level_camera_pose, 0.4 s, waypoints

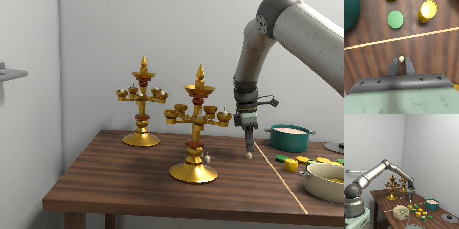R 277 333 1023, 17 98 -2, -10 0 -99, 20. Base. Camera 376, 1 23 97, 100 -5 0
R569583506517598498490500401020 B500500500

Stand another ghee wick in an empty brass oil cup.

R569585506517598498490500401020
